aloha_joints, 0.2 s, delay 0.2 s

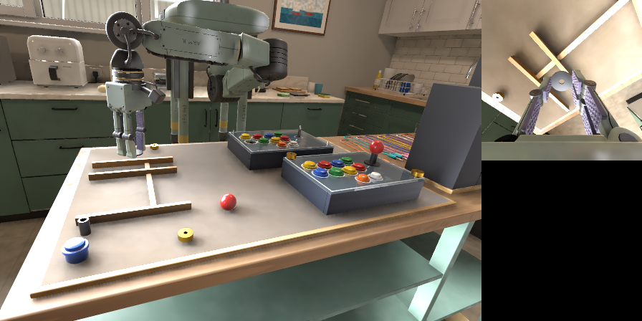R joints -7 109 84 96 71 93 -139, 601 -353 84, 0 0 -100, 75 -66 1, 36. Torso joints 607. Base. Camera 1235 -358 305, -85 38 -38, 38 92 8
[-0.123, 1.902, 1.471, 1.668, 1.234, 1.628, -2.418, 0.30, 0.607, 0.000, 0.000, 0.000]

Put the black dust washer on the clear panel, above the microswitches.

[-0.430, 1.856, 1.300, 1.920, 1.206, 1.718, -1.903, 0.23, 0.606, 0.000, 0.000, 0.000]
